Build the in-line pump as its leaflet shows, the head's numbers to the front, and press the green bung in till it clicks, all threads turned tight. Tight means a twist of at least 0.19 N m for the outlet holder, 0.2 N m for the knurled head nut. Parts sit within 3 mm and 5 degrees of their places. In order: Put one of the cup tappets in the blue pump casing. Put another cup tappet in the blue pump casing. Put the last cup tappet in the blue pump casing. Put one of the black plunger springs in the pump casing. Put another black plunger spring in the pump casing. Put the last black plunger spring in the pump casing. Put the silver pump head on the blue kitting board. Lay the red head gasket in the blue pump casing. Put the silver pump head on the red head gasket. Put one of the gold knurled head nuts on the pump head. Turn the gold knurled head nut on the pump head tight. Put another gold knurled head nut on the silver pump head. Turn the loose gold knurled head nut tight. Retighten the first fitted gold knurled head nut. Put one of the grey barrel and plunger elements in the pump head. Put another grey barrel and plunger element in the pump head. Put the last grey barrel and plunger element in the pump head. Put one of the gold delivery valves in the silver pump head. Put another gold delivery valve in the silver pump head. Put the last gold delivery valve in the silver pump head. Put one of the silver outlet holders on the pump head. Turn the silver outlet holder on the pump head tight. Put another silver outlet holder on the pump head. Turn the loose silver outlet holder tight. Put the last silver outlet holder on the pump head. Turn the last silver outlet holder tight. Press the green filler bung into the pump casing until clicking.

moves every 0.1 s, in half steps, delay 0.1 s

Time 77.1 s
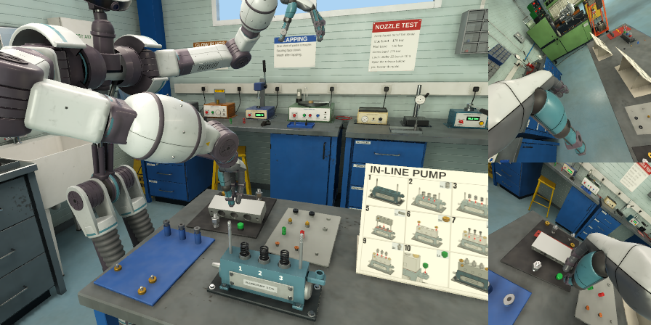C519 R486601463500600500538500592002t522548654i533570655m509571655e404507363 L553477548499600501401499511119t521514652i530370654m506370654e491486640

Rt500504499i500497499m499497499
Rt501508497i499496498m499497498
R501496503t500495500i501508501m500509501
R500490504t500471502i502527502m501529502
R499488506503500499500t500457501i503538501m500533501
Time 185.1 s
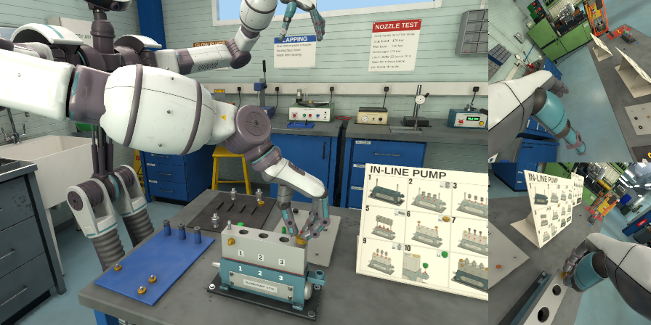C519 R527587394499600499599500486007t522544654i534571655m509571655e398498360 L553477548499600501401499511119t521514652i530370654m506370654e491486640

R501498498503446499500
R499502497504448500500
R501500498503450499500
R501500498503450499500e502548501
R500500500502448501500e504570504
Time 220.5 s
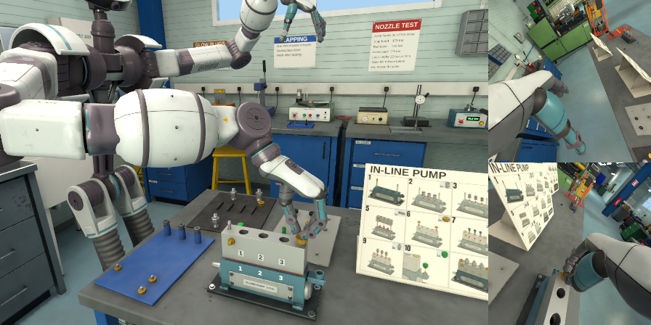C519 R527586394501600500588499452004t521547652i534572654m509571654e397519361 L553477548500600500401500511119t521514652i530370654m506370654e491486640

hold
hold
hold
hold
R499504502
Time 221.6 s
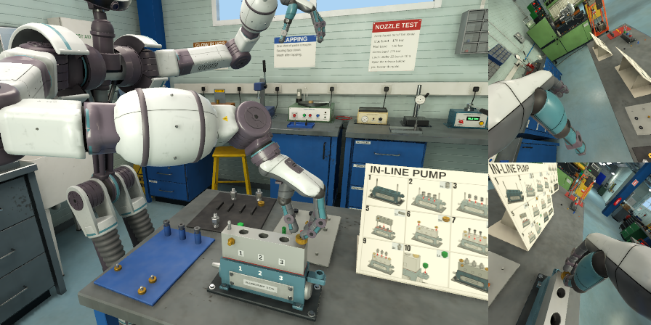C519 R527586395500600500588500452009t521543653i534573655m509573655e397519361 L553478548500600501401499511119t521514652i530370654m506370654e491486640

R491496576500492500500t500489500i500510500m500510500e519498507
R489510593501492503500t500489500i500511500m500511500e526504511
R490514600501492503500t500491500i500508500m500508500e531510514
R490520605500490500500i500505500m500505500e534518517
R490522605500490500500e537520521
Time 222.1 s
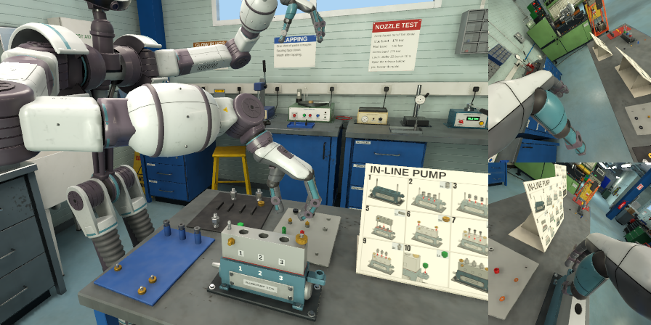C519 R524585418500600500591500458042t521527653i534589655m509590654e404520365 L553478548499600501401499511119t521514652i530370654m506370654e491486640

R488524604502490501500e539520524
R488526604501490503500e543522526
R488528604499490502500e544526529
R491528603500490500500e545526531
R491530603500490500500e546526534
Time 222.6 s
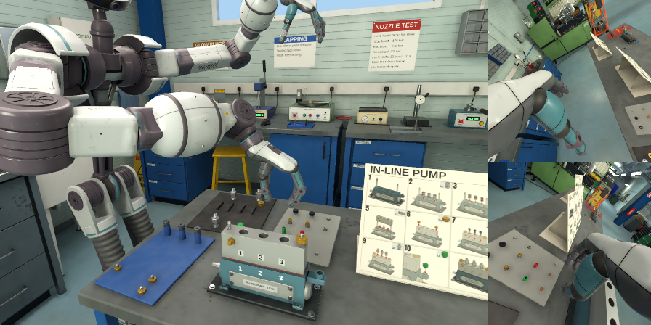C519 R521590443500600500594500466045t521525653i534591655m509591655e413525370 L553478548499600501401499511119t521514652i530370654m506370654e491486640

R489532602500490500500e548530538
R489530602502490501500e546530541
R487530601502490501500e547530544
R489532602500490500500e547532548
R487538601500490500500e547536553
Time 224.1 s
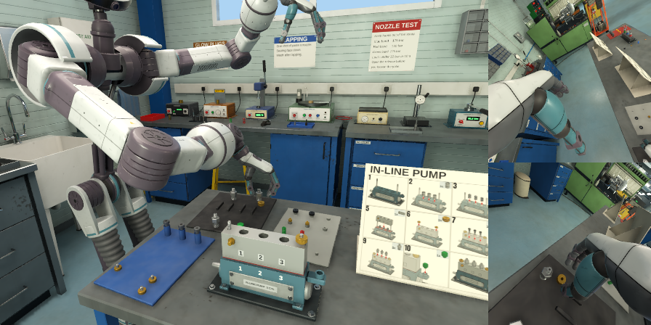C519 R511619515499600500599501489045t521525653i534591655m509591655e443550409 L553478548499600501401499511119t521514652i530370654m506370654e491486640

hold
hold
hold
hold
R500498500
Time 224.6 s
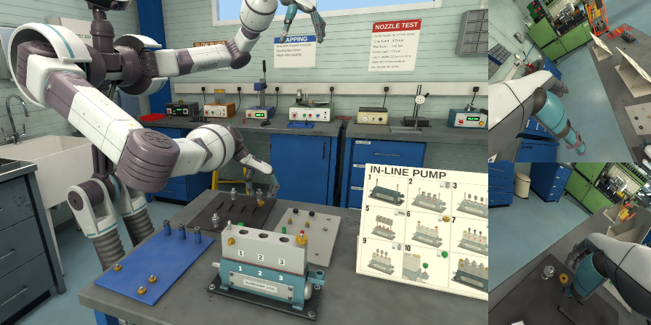C519 R511620515500600500599500489045t521525653i534591655m509591655e443550409 L553478548499600501401499511119t521514652i530370654m506370654e491486640

R500496500
R500496500
hold
hold
R500520500t500502500i500498500m500498500
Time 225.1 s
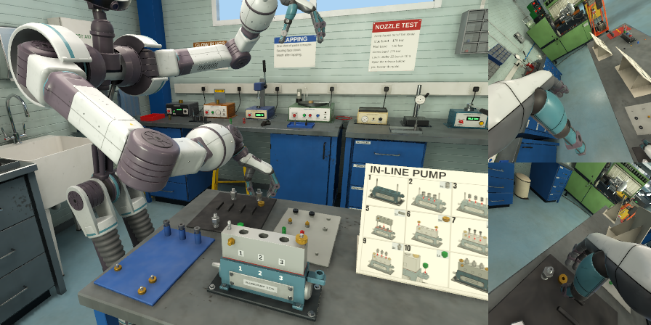C519 R511619515500600500599500489045t521525653i534591655m509591655e443550409 L553478548499600501401499511119t521514652i530370654m506370654e491486640

R500538500t500505500i500495500m500495500
R498546499i500495500m500495500
R500538500t500504500i500495500m500495500e496514504
R500524500t500503500i500495500m500495500
Rt500503500i500495500m500495500
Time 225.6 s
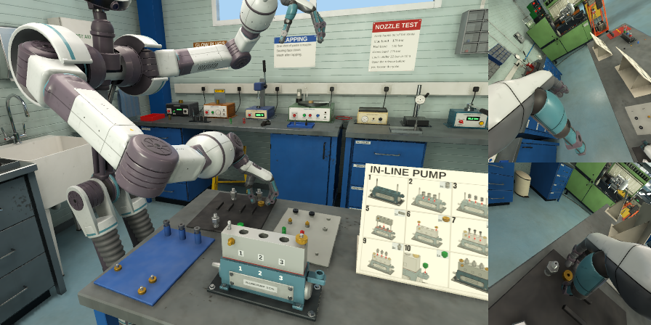C519 R511628515500600500599500489034t521530653i534584655m509584655e441554411 L553478548499600501401499511119t521514652i530370654m506370654e491486640

Rt500504500i500495500m500495500
Rt500504500i500494500m500495500
Rt500505500i500494500m500495500
Rt500506500i500494500m500495500
Rt500506500i500493500m500495500
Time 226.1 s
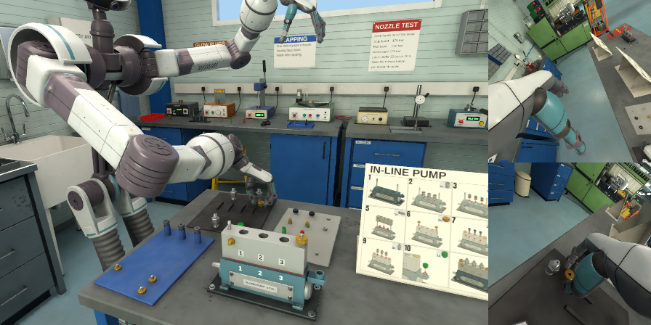C519 R511628515500600500599500489023t521534653i534577655m509577655e441554411 L553478548499600501401499511119t521514652i530370654m506370654e491486640

Rt500502500i500492499m500494500
Rt500500499i499491499m500500499
R497504501t500505499i499495499m500497499
Rt501513497i498494498m500495498
Rt502520495i498491496m500492497
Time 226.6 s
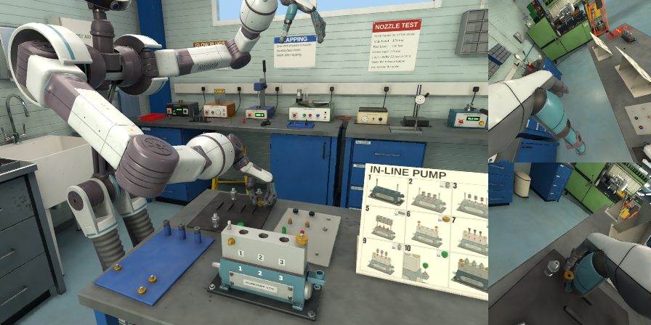C519 R512628515501600500599499489018t521535653i534573656m509574655e441554411 L553478548499600501401499511119t521514652i530370654m506370654e491486640

Rt502521495i498489496m499491496
Rt502519495
R498500499
R498486495499498502500
R497472487500494500500
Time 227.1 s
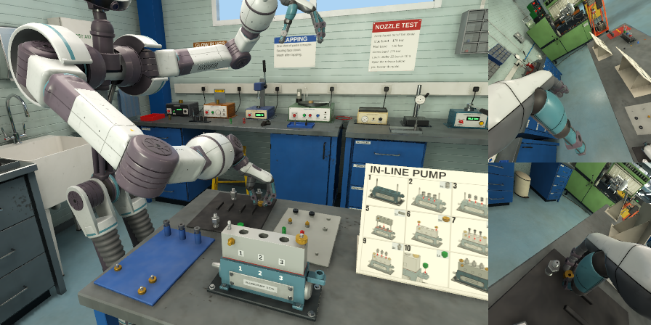C519 R511628515500600500599500489015t521538653i535573655m508574655e441554411 L553478548499600501401499511119t521514652i530370654m506370654e491486640

R496462473500482500500
R489464459500470500500e480450438
R487466451502464501500e472442430
R488470449501462503500e468442430
R488472449501462503500e465444436
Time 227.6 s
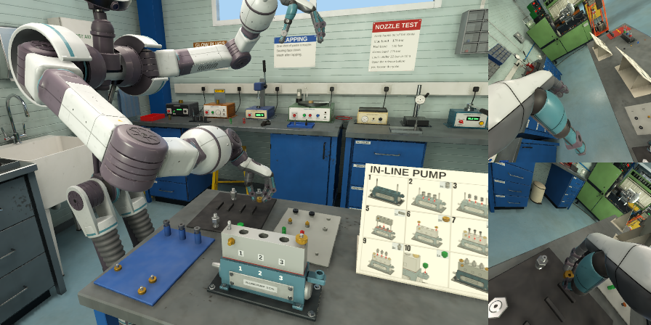C519 R509619506501600500599500512015t521538653i535572655m508574655e436541395 L553478548499600500401499511119t521514652i530370654m506370654e491486640

R487472451502462501500e464442437
R488472449502462501500e466438443
R488474449502462501500e468434448
R488472449502462501500
R486474448501462503500
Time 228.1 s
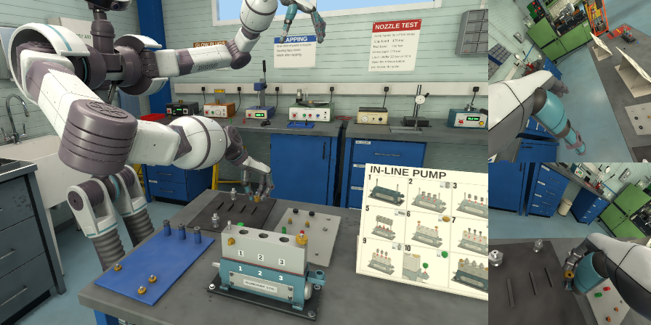C519 R506612492501600500589499546015t521538653i535572655m508574655e427525380 L553478548499600500401499511119t521514652i530370654m506370654e491486640

R486476448501462503500
R489474447501462503500
R489474447501462503500
R488474449501462503500
R489476447501462503500
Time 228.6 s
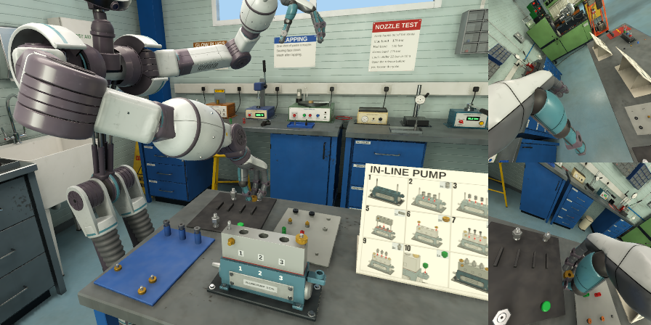C519 R503606480501600500570500572015t521538653i535572655m508574655e423509374 L553478548499600501401499511119t521514652i530370654m506370654e491486640

R489476447501462503500
R489476447501462503500
R487478446501462503500
R487476446501462503500e468516484
R486478448499462502500e473514487
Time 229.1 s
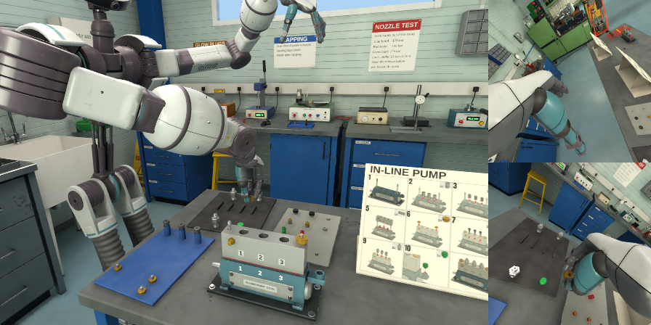C519 R500599465501600500541500591015t521538653i535572655m508574655e415503368 L553478548499600501401499511119t521514652i530370654m506370654e491486640

R487476446499462502500e479512489
R483480449501462503500e484512492
R489478447501462503500e489504495
R489478447499462502500e496500498
R487480446499462502500e498500499
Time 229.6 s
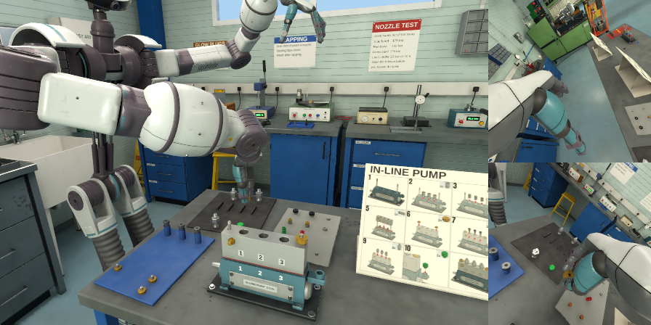C519 R497593451501600501507499600015t521538653i535572655m508574655e409506365 L553478548499600501401499511119t521514652i530370654m506370654e491486640

R487480446499462502500e500496500
R487480446498462504500
R486480448498462504500
R486480448499462502500
R487480446499462502500e507488504
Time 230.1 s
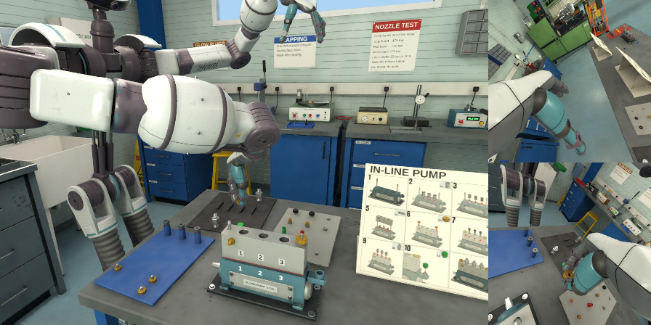C519 R493587436501600501469499595015t521538653i535572655m508574655e408505365 L553478548499600501401499511119t521514652i530370654m506370654e491486640

R485482445496462503500e510484503
R485482445496462503500e510486503
R485484445499462502500e509490504
R488482445499462502500e507488504
R488484445497462501500e507488504
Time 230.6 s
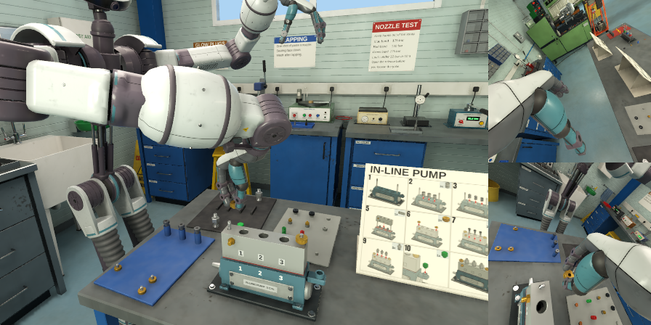C519 R490583423501600501440500580015t521538653i535572655m508574655e409503365 L553478548499600501401499511119t521514652i530370654m506370654e491486640

R484494447496466503500e504494500
R491500460496480503500e500496500
R495512475e500502500
R496512489499498502500
R497504496
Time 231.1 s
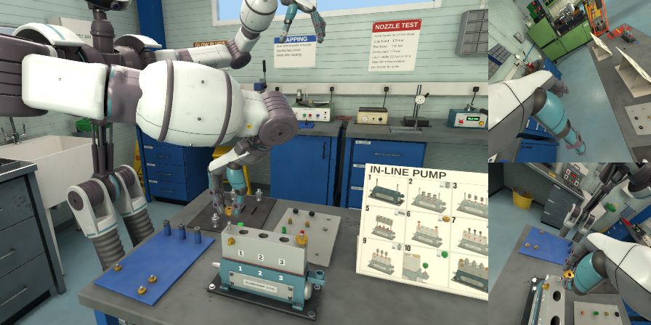C519 R487582411500600500424500565015t521538653i535572655m508574655e409502365 L553478548499600501401499511119t521514652i530370654m506370654e491487640

hold
hold
R497504496
R497506492
hold
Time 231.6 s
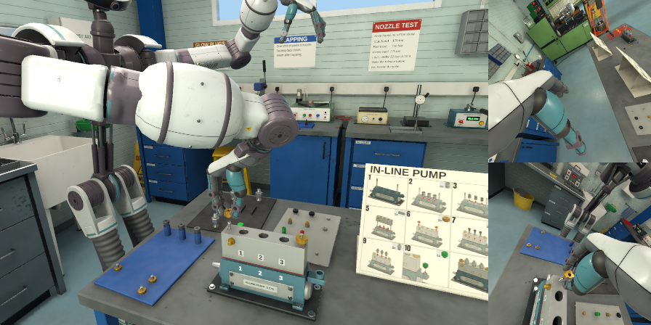C519 R487583410500600500423500564015t521538653i535572655m508574655e408502364 L553478548499600501401499511119t521514652i530370654m506370654e491487640

hold
hold
hold
R499508502
R499514502
R499518502
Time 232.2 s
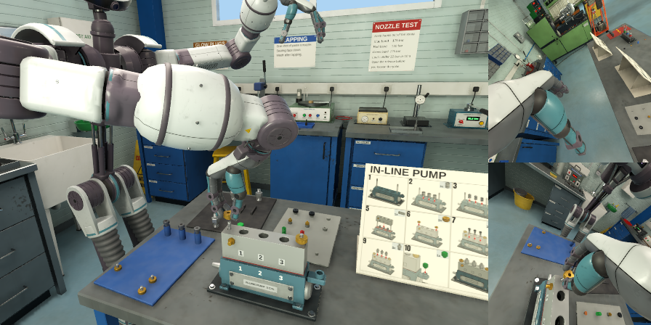C519 R486584410500600500424500564015t521538653i535572655m508574655e408502364 L553478548499600501401499511119t521514652i530370654m506370654e491486640

R500518500
R500522500
R497528501
R499516502
hold
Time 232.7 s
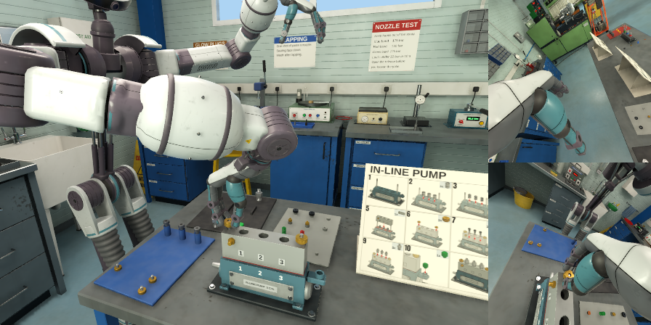C519 R487590409500600500424500565015t521537654i534571655m508573654e409505365 L554478548499600501401499511119t521514652i530370654m506370654e491487640

R498502504
hold
R499502502500506500500
R499502502500542500500t501520494i498492497e469498486
R501502503500582500500
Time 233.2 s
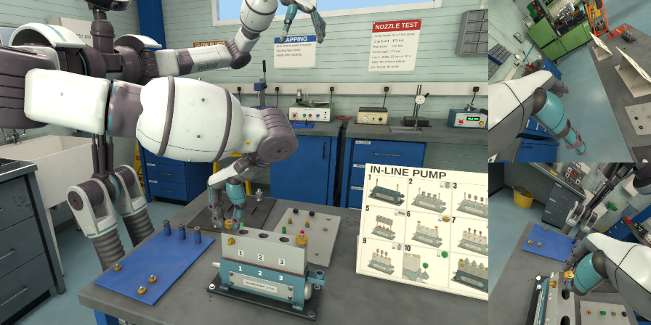C519 R487589409500600500425500566015t521537654i534571655m508573654e408505365 L553478548499600501401499511119t521514652i530370654m506370654e491487640

R499502502501602498500e414500466
R499504502501604498500
R502504501502604496500e399496469
R502504501502604496500
R502504501502596496500e410486479
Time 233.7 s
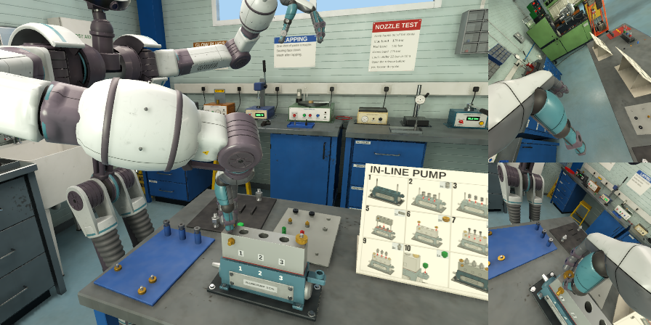C519 R487590410499600499511502599015t521537653i534571655m508573654e383504355 L553478548499600501401499511119t521514652i530370654m506370654e491486640

R503504499502586496500
R503504499502576496500
R501504498502564496500e456480494
R500504500501556498500
R500504500501552498500
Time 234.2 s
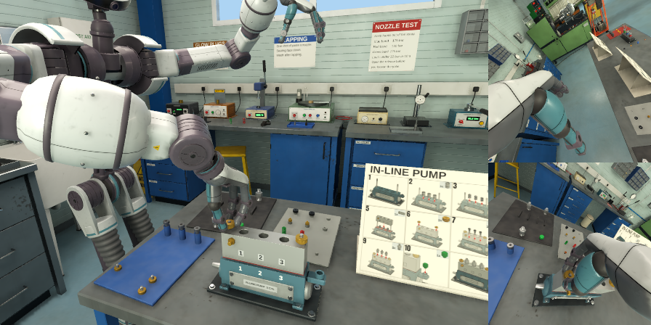C519 R487590410499600500570501571015t521537653i534571655m508573654e370500353 L553478548499600500401499511119t521514652i530370654m506370654e491486640

R500504500501552498500
R500504500499552497500e476518499
R500504500498554499500
R500504500498554499500
R500506500498558499500
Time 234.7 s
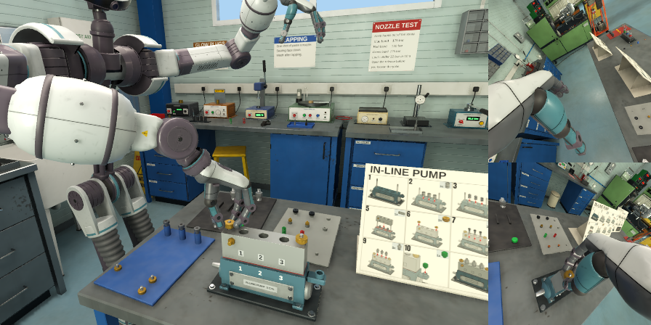C519 R487590410499600500596501530015t520537653i534571655m508573655e365500352 L553478548499600501401499511119t521514652i530370654m506370654e491486640

R500506500498564499500
R500504500499568497500
R498504499498576499500
R498504499500588500500
R500506500500598500500e587524515
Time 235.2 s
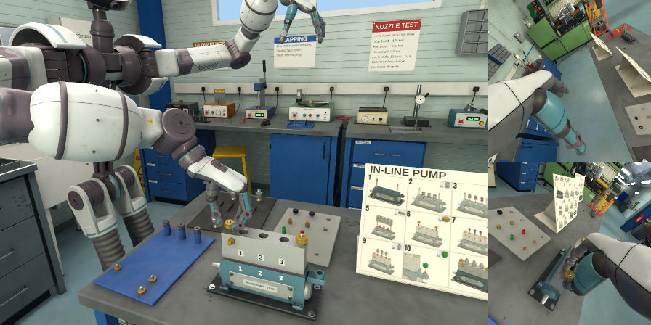C519 R487590410500600501595500470015t520538653i535572655m508574655e369506353 L553478548499600501401499511119t521514652i530370654m506370654e491486640

R499506502497602501500
R499504502496604503500e615528529
R499504502498606504500
R497504501498606504500e607526541
R498504504498604504500e607488541
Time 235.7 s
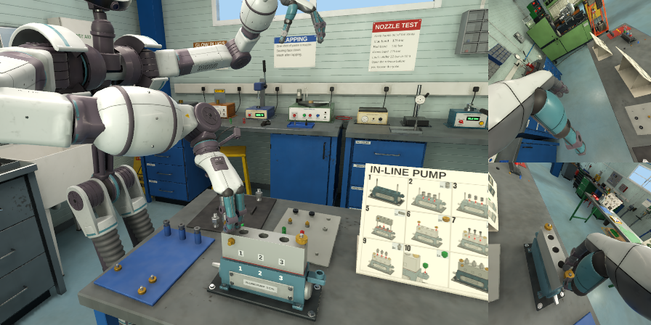C519 R487590410501600502532501405015t520538653i535572655m508574655e393514359 L553478548499600501401499511119t521514652i530370654m506370654e491486640

R498504504498584504500e588462533
R498504504497544505500
Rt502518495i497490497m500490496
R496502503499502502500
hold
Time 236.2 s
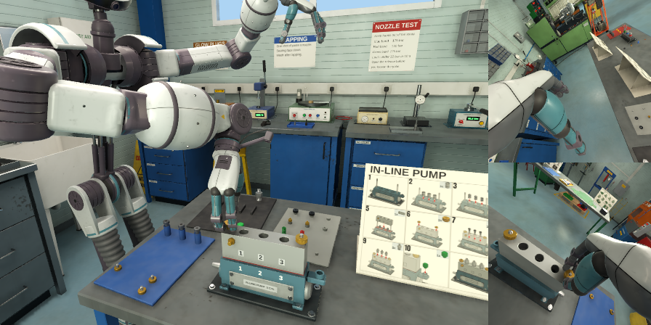C519 R487590409500600500474500403015t521538653i534573655m508574655e409510366 L554478548499600501401499511119t521514652i530370654m506370654e491486640

hold
Rt501510498i499494498m500494498e506488501
R498502504t500501500i500499500m500499500e506480501
R498496504t500499500i500501500m500501500e506478501
R498490504e506474501
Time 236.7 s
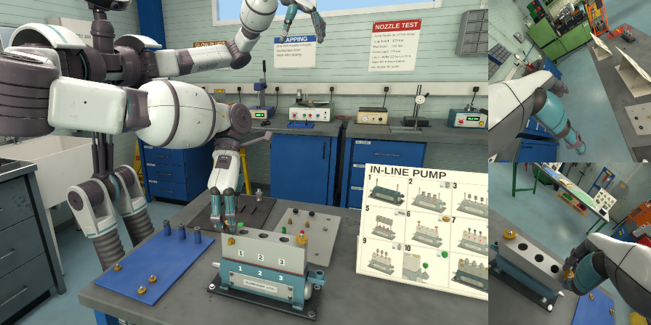C519 R487590409501600499474500404017t522537654i535574656m509575655e410507366 L553478548499600501401499511119t521514652i530370654m506370654e491486640

R498484504t500499499i499500499m500500499e504472500
R501476503i499500499m500501499e502470501
R499484502t500496500i499502499m500504500e502480501
Rt500498500i500504500
Rt500500501i500505500m500503500
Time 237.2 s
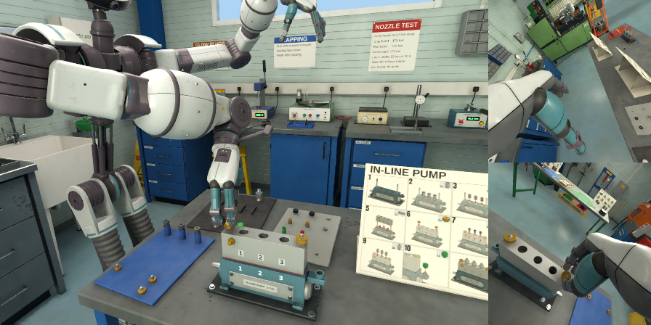C519 R487586410501600500474500403021t522535653i534576655m509577655e411501366 L553478548500600501401500511119t521514652i530370654m506370654e491486640

Rt500502501i500503500
Rt500502500
Ri499500500
hold
hold
